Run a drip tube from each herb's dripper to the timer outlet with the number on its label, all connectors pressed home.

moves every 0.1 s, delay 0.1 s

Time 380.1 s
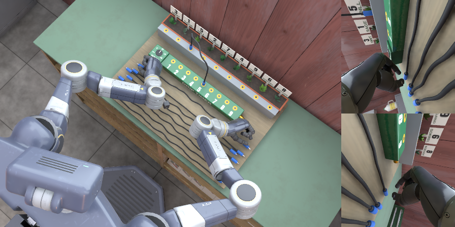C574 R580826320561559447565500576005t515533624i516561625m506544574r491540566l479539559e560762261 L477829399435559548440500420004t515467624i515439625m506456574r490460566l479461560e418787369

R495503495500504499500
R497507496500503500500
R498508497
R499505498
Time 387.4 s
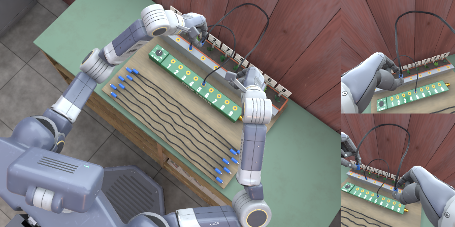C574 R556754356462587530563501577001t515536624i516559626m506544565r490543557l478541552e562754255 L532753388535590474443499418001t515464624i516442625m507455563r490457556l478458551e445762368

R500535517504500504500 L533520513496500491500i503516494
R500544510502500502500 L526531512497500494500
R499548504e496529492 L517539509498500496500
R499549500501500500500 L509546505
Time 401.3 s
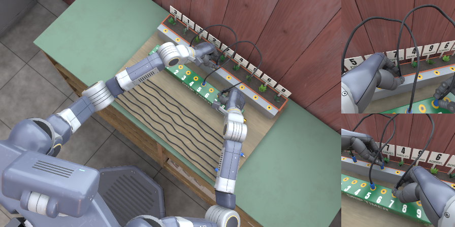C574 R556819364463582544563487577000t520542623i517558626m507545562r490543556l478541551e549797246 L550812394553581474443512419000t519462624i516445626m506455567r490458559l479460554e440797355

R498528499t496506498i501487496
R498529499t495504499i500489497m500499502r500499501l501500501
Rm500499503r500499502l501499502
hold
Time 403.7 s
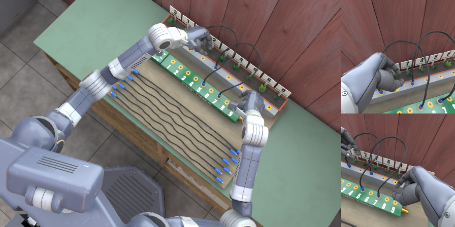C574 R568793351468588536563492577005t515533624i516561626m506543574r490542564l478540558e558782240 L538790400546585476443508419004t514467625i515439626m506457574r490460566l478461559e437789362

R517458481493501492500l501499501e511463500 L474455512507500510500e500464516
R516459482491501490500r500499501e509460503 L474456512509500513500e502460514
R514459482489501488500r500499501 L474457510510500515500e504456512
R512461482488501487500 L471463506510500515500e500463509
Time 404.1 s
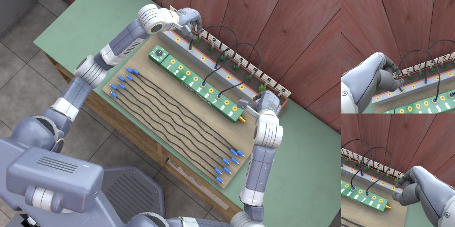C574 R577775342479594526563493578005t515533624i516561626m506543575r490541565l479539559e563766239 L526771406533593486441508419004t515467625i515439626m506457574r490460566l478461559e436773370

R509464480488501487500 L467470501510500515500e496471507
R502473476488501487500 L462480495510500515500e489481507
R496484473488501486500 L459491490510500515500
R490500473488500486500 L458504487510500515500
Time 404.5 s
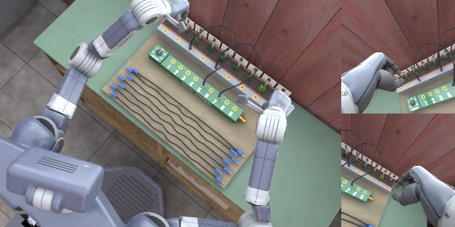C574 R582760332498600508563494578005t515533624i516561626m506543575r490540566l479539559e564749238 L511758408510599501440507421004t515467625i515439626m506457574r490460566l478461559e433761373

R487515474488501487500 L460515485510500515500
R486528478488501487500 L464527486510500515500
R487538482487501487500e500501494 L467536487510500516500
R489543485487501487500e500502499 L470541488510500516500
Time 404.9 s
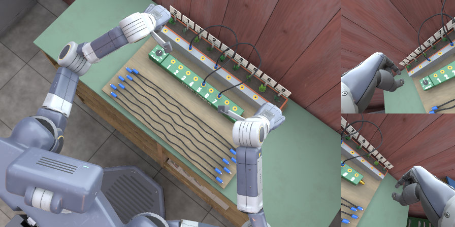C574 R578765320519598490562495578005t515533624i516561626m506543575r490540566l479539559e564746233 L493763403488598517439506421004t515467625i515439626m506457575r490460566l478461559e424765375

R490545487488501487500e500505505 L473544489510500515500
R490546490488501487500e501507510 L477546490509500515500e480520497
R491546492488501487500e501508517 L480548491509500515500e484518495
R493548494488501487500e500510522 L485550492510500515500e490518494
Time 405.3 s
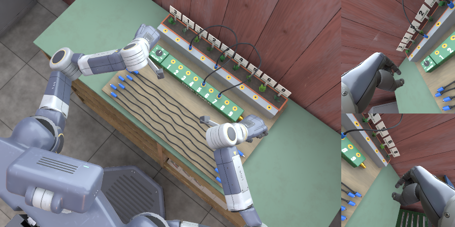C574 R574785314538588472563498578005t515533624i516561626m506543575r490540566l479539559e564747234 L480782399465588532438503422004t515467625i515439626m506457575r490460566l478461559e414774375

R494549496488501487500e499513527 L489552492510500515500e495518494
R494547497489501488500e498516529 L492551493509500514500e499517493
R495546497490500489500e496519528 L494549494508500512500e502516493
R496544497492500491500e495520525 L495546495507500510500e503515493
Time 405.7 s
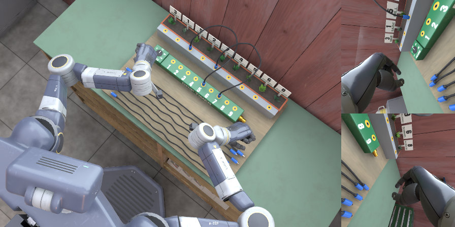C574 R572805312553573456564499577005t515533624i516561626m506543575r490540566l479539559e564753245 L474804396447572544437501422004t515467625i515439626m506457575r490460566l478461559e411782372

R497540498494501493500 L496542496506500508500e504514493
R498533499495501495500 L498535497504500505500
R498526499497500497500 L500528498502500503500
R499518499498500498500 L500519499501500502500
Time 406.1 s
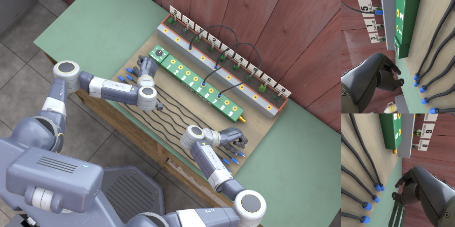C574 R572823311561561449565500576005t515533624i516561626m506543575r490540566l479539559e562762255 L473822395438561550437500422004t515467625i515439626m506457575r490460566l478461559e412789369

R500511499 L499511499501500501500
R499505500 L499505499
hold
hold
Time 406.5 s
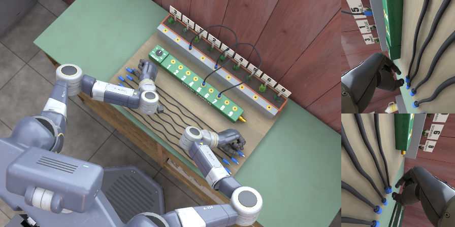C574 R572829311562559448565500576005t515533624i516561626m506543575r490540566l479539559e560765256 L473829395437559551437500422004t515467625i515439626m506457575r490460566l478461559e413791367

hold
L499495498
L498491497
L497492496500499500500
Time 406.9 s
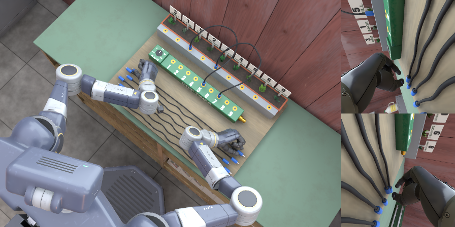C574 R571829311562559448565500576005t515533624i516561626m506543575r490540566l479539559e560765256 L473827395437559551437500422004t515467625i515439626m506457575r490460566l478461559e413791367

L496494495
L497499495500499500500
L497504496
L498507497
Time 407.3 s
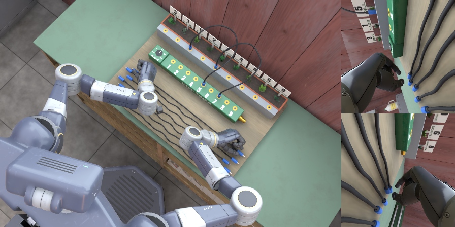C574 R571828311562559448565500576005t515533624i516561626m506543575r490540566l479539559e560765256 L471826393437559550438500421004t515467625i515439626m506457575r490460566l478461559e412791367

L498507498
L499504499
hold
L499500499
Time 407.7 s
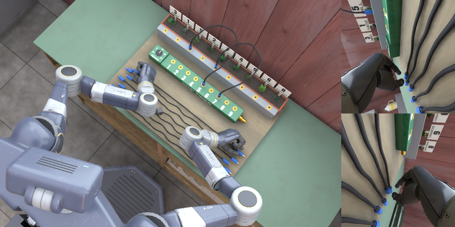C574 R571829311562559448565500576005t515533624i516561626m506543575r490540566l479539559e560765256 L471828392436559550438500421004t515467625i515439626m506457575r490460566l478461559e412792367

L499500499
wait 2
L504501497
L509503495500499500500e513499500
L513505493
L514506493
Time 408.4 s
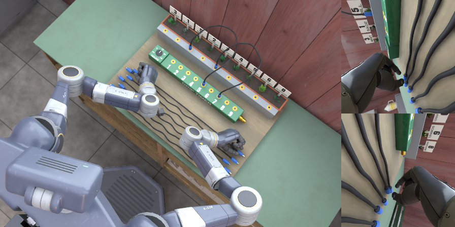C574 R571829311562559448565500576005t515533624i516561626m506543575r490540566l479539559e561765256 L473829391436559549439500421004t515467625i515439626m506457575r490460566l478461559e415792366

L511507496
L507507500
R499499499 L505504504
L504500508
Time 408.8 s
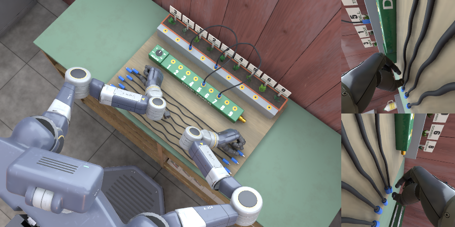C574 R572829311562559448565500576005t515533624i516561626m506543575r490540566l479539559e561765256 L478833390436559549439500421004t514467625i515439626m506457575r490460566l478461559e420793365

L498494508
L490490507
L485490507
L484492506
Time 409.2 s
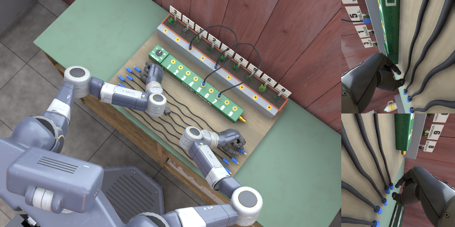C574 R572829311562559448565500576005t515533624i516561626m506543575r490540566l479539559e561765256 L478831394436559549439500421004t515467625i515439626m506457575r490460566l478461559e418792366

L489495504
hold
hold
hold
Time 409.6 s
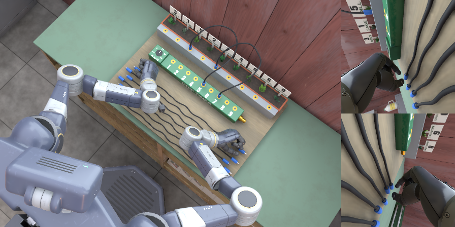C574 R571828311562559448565500576005t515533624i516561626m506543575r490540566l479539559e561765256 L473829396436559549439500421004t515467625i515439626m506457575r490460566l478461559e414791367

hold
R500495500
R501491501500499500500
R502492502
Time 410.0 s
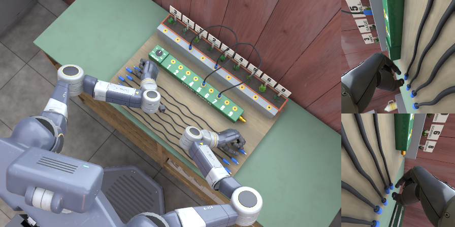C574 R572828311562559448565500576005t515533624i516561626m506543575r490540566l479539559e561765256 L473829396436559549439500421004t515467625i515439626m506457575r490460566l478461559e414791367

R503494502
R503498503500499500500
R503503502
R501507501
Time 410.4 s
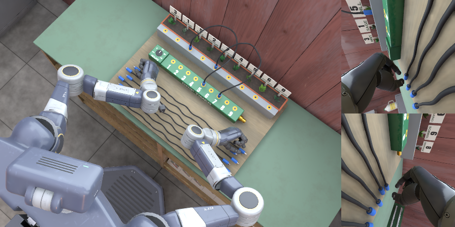C574 R573826312562559449563500577005t515533624i516561626m506543575r490540566l479539559e561764256 L473829396436559549439500421004t515467625i515439626m506457575r490460566l478461559e414791367

R500508500e498502505
hold
hold
R499500499
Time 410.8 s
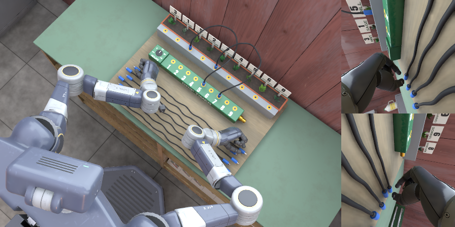C574 R574828313563559449563500577005t515533624i516561626m506543575r490540566l479539559e561764257 L473829396436559549439500421004t515467625i515439626m506457575r490460566l478461559e414791367

hold
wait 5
R503502497 L499501499
R506505495 L498503498500501500500
R506508495500499500500 L498505498
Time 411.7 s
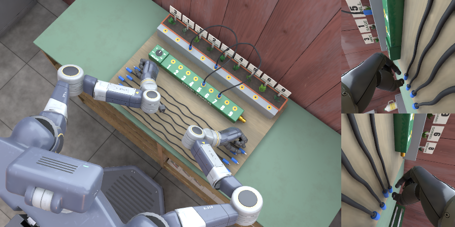C574 R574829312563559449563500578005t515533624i516561626m506543575r490540566l479539559e561764256 L473829396436559549439500421004t515467625i515439626m506457575r490460566l478461559e414791367

R505509496 L499506498
R503507499500497500500 L499506499
R500504503500495499500 L499505499
R496502505500496499500 L499504499e501498501
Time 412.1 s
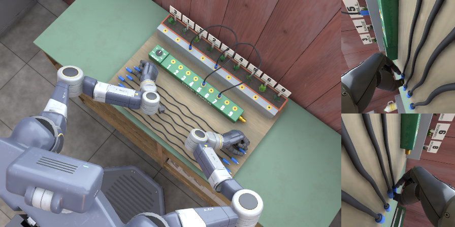C574 R577833311564559450561501579005t515533624i516561626m506543575r490540566l479539559e561766254 L473832395436559550438500421004t515467625i515439626m506457575r490460566l478461559e413793366

R493501505500498500500 L499504499
R494502504 L500503500
R495503503 L500502500
Rt502500500 L499502499
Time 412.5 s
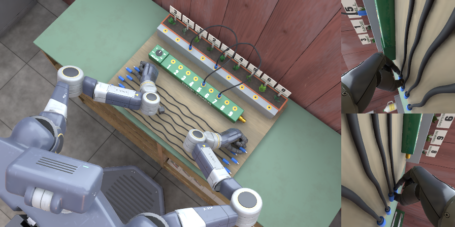C574 R575833313566558453558500581004t514533624i515561626m506543575r490540566l479539559e561766256 L473833395436559550438500421004t514467625i515440626m506457575r490460566l478461559e413792366

Li500499500
hold
Rt501504500i501495500 Lt501495500i501505500
Lt501494500
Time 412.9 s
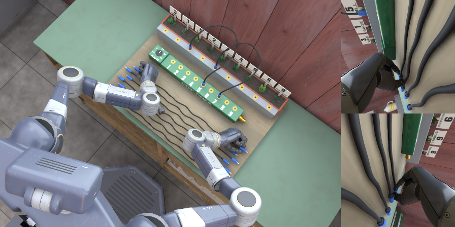C574 R575833314566558453558500581004t515533624i515561626m506543575r490540566l479539559e560766256 L473833395436559550438500421004t514467625i515439626m506457575r490460566l478461559e413792366

Rt500504500i501494500 Lt501493500i501506500
Rt501502499i501495498 L499502500t501496498i501505498
Rt501506498i502491497m500500498r500500499l500500499 Lt501492497i501509497m500500498r500500499l501500499
Rt501510496i502488495m500500497r500500497l500500497 Lt501487495i502513495m500500497r500500497l501500497
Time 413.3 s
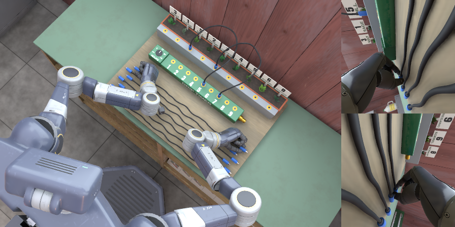C574 R575833314566558453558499581002t515535625i515560627m506543575r490540566l479539559e560766256 L473833395436559550438501421001t514465626i515441627m506457575r490460566l478461559e414792366

Rt501511496i502486495l501500497 Lm500500497
Rt501510497m500500497r500500497 Li502514495m500500497r500500497
Rm500500497r500500497l501501498 Lt502488496m500500497r500500497l500500498
Rm500500497l500500498 Lm500500497l500500498
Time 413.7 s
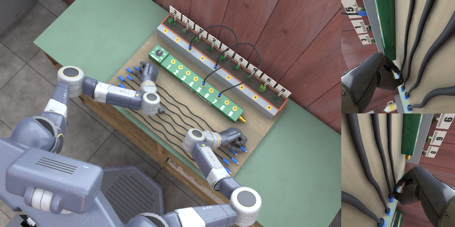C574 R575833314567558453558499581000t515536624i516559626m506544572r490540563l479539557e560766256 L473833395436559550438501421000t514464624i516441626m506457571r490460563l479461556e414792366

Rm500500497r500500497l500500498 Lm500500497r500500497l500499498
Rt501511497i502485495m500500497r500500497l500500498 Lt502486495i503516494m500500497r500500497l500499498
R497501499500501501500t501514495i503482493m500500497l500501498 L499500499t502483494i503518493m500500497l500499498
R496499498t502515495m500500497r500501498l500501498 L499498498i503519493m500500497r499499498l500499498
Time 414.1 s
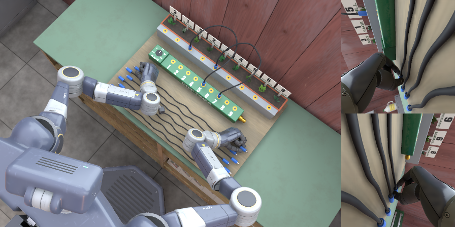C574 R575833314567558453558499581000t515536624i516559626m506544568r490540560l479540554e560766256 L473833395437559550438501421000t515463624i516441626m507456568r491460559l479460554e413792366

R496494498501502502500i504480493m500500497r500501498l500501498 L501491497498500499500t502483494m500500497r499499498l500499498
R496487498502503503500m500500497 L503482495497500497500t502488496i503514495m500500497
R496478498504504506500t501510497i502486496m500501498r499501499l500501499e504489492 L508472491496500494500t501492498i501509497m500499498r500499499
R496470499506503509500t501506498i499491497m500501498r499501499e506484486 L512465488494500491500r500498499
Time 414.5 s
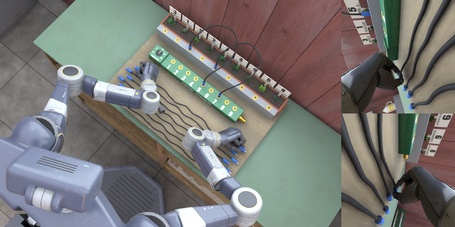C574 R574831314564560452561500579000t515536624i518558626m506544564r491541557l479541552e561766255 L474830394438561549438500421000t515464624i516442626m507456564r490459557l478459551e413792367

R496464500509501511500t502507498i499492497m500501499r499502499e507482478 L516458485492500488500i501509497
R496461501511501513500e506483475 L519453483490499487500r500499500
R496459502511501514500m500500501e505484474 L522452483489499486500
R496458503511500514500 L523453484489499486500
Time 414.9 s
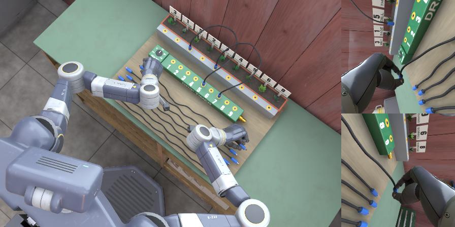C574 R572816314551576459563500578002t515535624i516558626m506545563r490542556l478542551e564758246 L481812388449576540439500421001t514465625i516442626m507455563r490457556l478458551e418787369

R497459504512500514500 L525453485490500486500
R497460504512500515500 L526454486490500486500
R497460505512500515500e500494483 L528456488489499485500e527480500
R498460506512500514500e500494488 L529457489489499485500e526479499
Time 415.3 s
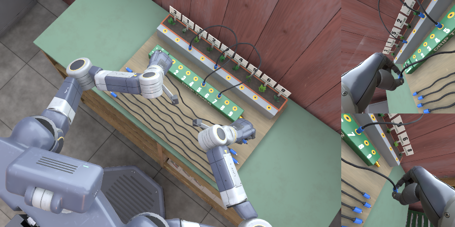C574 R570799317532591474563500578002t515535624i516558626m506545563r490543556l478542551e565754235 L493792381468591526439501421001t514465625i516442626m507455563r490457556l478458551e429781369

R498460508512500514500e500497492 L529457489489499485500e526479497
R498461508511500514500e500499495 L529458489489499486500e514489499
R499461507511500514500e500499498 L531460489490500486500e511490499
R498461508512500515500 L534463490490499486500e526482491
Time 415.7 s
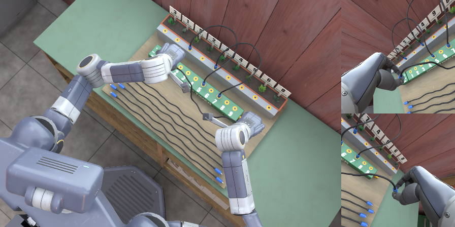C574 R568782321511599491563500578002t515535624i516558626m506545563r490543556l478542551e564752231 L508774375489599509440501420001t514465625i516442626m507455563r490457556l478458551e440772368

R498463510512500515500 L539469492489499486500e527485488
R499465512512500514500 L542475493489499485500t502489497i502510497e523488488
R499469517512500514500 L545480494490499485500t502488496i502511496
R500472522512500514500 L547483496490499485500t502486495i502513495
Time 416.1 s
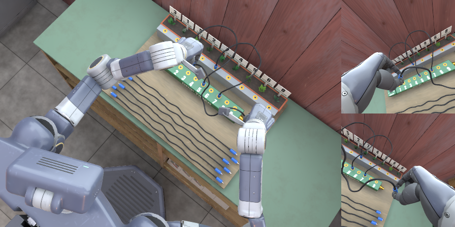C574 R568765326489599509563500578002t515535624i516558626m506545563r490543556l478542551e564752232 L526760371510599492441500419001t514465625i516442626m507455563r490457556l478458551e451764364

R501476526511501514500 L548486497490499485500t502485495i502515495
R502482529511501514500 L548488497490499485500t503483494i503517494
R503493531510500513500 L547494500491499486500t502482493i503518493
R505505530509500511500e498512517 L546500504493499488500r500499499
